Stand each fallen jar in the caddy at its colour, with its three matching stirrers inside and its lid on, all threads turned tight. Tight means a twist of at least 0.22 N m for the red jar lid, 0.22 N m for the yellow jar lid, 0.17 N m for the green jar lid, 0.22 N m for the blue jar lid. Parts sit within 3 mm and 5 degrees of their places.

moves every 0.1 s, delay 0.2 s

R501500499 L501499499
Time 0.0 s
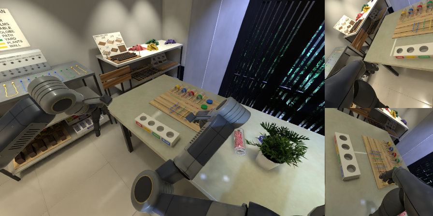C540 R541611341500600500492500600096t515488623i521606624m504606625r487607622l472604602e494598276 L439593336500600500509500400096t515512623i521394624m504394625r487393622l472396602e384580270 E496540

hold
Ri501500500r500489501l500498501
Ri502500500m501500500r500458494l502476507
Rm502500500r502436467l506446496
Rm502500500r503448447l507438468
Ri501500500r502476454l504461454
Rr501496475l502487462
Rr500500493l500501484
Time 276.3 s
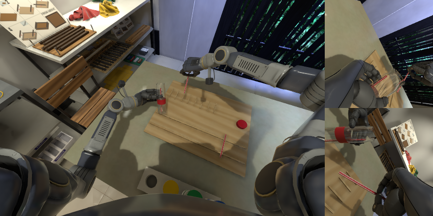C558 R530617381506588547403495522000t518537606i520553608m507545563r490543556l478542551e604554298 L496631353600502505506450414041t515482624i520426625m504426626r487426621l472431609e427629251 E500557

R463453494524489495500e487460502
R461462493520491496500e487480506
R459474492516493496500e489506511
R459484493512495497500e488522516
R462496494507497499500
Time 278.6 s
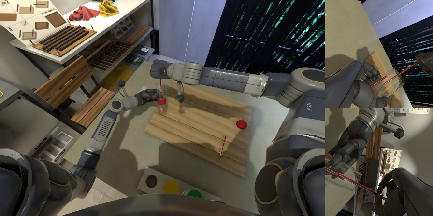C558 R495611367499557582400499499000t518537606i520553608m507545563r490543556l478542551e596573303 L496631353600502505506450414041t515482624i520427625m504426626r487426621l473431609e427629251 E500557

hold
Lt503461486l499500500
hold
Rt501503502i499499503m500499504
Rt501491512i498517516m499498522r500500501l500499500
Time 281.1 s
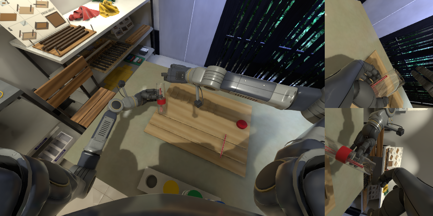C558 R519611361501566575400497505052t515513624i523580625m506581625r490541566l479539560e614563286 L496631353600502505506450414041t515482624i521427625m504426625r487426621l473431609e426629251 E500557

R541519455482508504500t500509500i500494500m500493500
R541519455482508504500t500509500i500495500m500495500
R541519456483508504500t500504500i500497500m500497500e508463463
R542520456483508503500t500500499i500499500m500499500e509484455
R542520456482508503500t500504499i500496499m500496499r500500499l500500499e510509446
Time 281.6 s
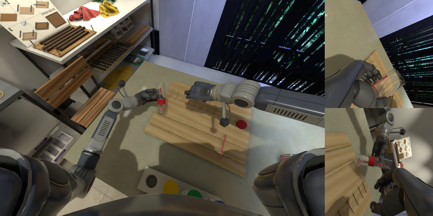C558 R540621339504585553402493519027t515526625i523568626m506568625r490541566l479539560e624551268 L496632353600503505506450414041t515482624i522427625m504426625r488426621l473431609e426629252 E500557

R540520456482507504500t500502500i500499500m500499500r500499500e507522443
R540519456483506504500t500503500i500498500m500498500e501515448
R541520456482507504500t501506498i500497499m500497499r500500498l501500498e497506455
R540522457483507504500t500499500i500501500m500501500r500501500l501500501e494506462
R532531465486505503500m500501500e496513475
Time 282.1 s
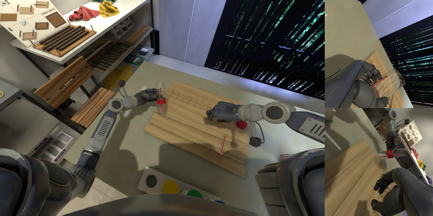C557 R566634312503598520407496536020t515530624i523564625m506564625r490540566l478539559e627553233 L496631353600503505506450414041t515482624i522427625m504426625r488426621l473431609e426629252 E500557

R523539475490504502500r500500501e499520491
R513540486494502501500
R504534495
R500520499499500499500
R499507499
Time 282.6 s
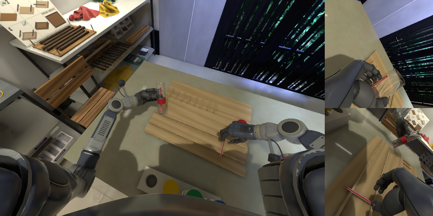C557 R579651298499600501410499544021t515529624i523565625m506564625r490540566l479539560e626563226 L496631354600503505506450414041t515482624i522427625m504426625r488426621l473431609e426629252 E500557

hold
hold
hold
hold
hold
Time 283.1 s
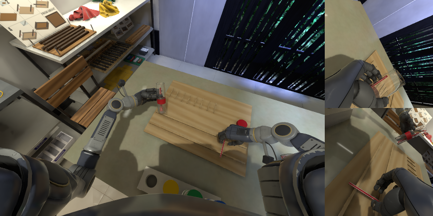C558 R579655298500600500410500544021t515529624i523565625m506564625r490540566l479539560e626564227 L496631353600503505506450414041t515482624i522427625m504426625r488426621l473431609e426629252 E500557

R499498500
hold
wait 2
R499509499t500505500i500495500m500496500
R499518499500499500500
R499517499i500495500m500496500e500510506 Lt503461486i498520494
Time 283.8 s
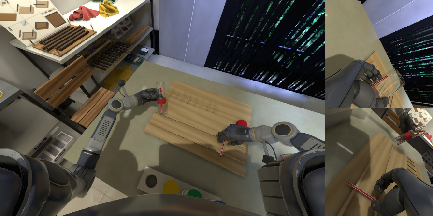C557 R579655298500600500410500544021t515529624i523565625m506564625r490540566l479539560e626564227 L496631353600503505506450414041t515482624i522427625m504426625r488426621l473431609e426629252 E500557

R500511499t500504500i500495500m500496500e500505504
R500505499t500503500i500495500m500496500
Rt500503500i500495500m500495500
Rt500505500i500494500m500495500
Ri500493499m500495500
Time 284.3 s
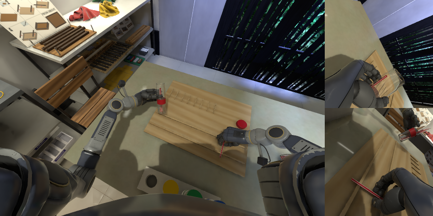C557 R579662298500600500410500544007t515535624i524557626m506557625r490540566l479539560e626569229 L496631354600503505506450414041t516482624i520426625m504426625r487426621l473431609e426629252 E500557

Rt500501500i500494499m500495500 L499499499
Rt500504498i499496498m500499499l500500499
Rt501508497i499496498m499498498r500500498l500500498
Rt501513496i498494498m499496497r500500497l500500497
Rr500500497
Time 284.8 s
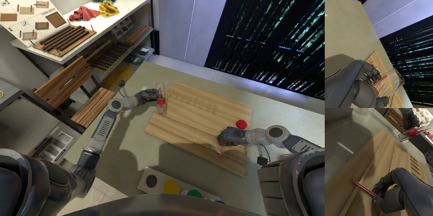C557 R579662298500600500410500544003t515536624i524554626m507554626r490540566l479539559e626569229 L496631353600503505506450414041t516482624i520426625m504426625r487426621l473431609e426629252 E500557

Ri498493498r500500497l501500497
R500497499r500500497
R497477503501499499500i499493497r500500497l501501498
R490456509504499499500r500500497l500500498e503471501
R478453520509497498500
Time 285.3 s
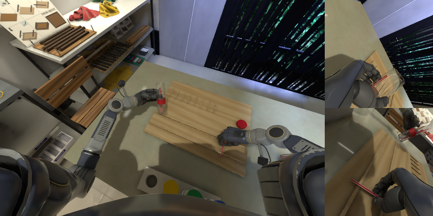C558 R579661298500600500410500543002t515537624i523554626m506554625r490540561l479539555e626569229 L496631353600503505506450414041t516482624i520426625m504426625r487426621l473431609e426629252 E500557

R466459532513495497500t502511496i498495498r500501497l500500498
R461464539516494497500e505483534
R460467540517494497500
R460468541517494497500i499494498r499501499l500501499
R461469540517494496500e492466557
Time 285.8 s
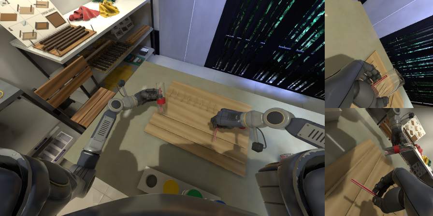C558 R562636317504597525406495534002t515538624i523554626m506554625r491541557l479540553e628553243 L496631353600503505506450414041t516482624i520426625m504426625r487426621l473431609e426629252 E500557

R464473535515494497500e485461556
R467476530513494498500r500501499l500501499e490488538
R469476530513495498500e497523523
R467473535515496498500e498536524 Lt501461487i500521495m500514495
R464470540517495497500
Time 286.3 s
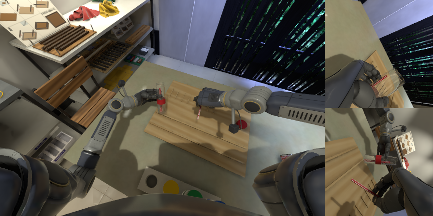C558 R542621337504586550403492522002t515538624i524554626m506554625r490542556l478541551e623545267 L496631353600503505506450414041t516482624i520426625m504426625r487426621l473431609e427629251 E500557

R461469542518494496500
R461470542518494496500
R461469541517494496500
R459471538517494497500
R455479532515494497500
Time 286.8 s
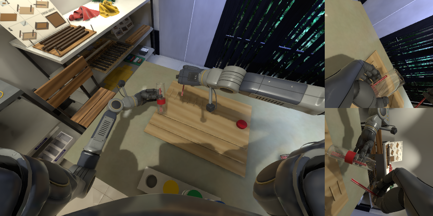C558 R521604361502566575401493509002t515538624i524554626m506554625r490542556l478542551e614558287 L496631353600503505506450414041t515482624i521426625m504426625r487426621l473431609e426629251 E500557

R453488522511496498500
R455498508507498499500
R465505498
R482504496 Ll499500500
hold
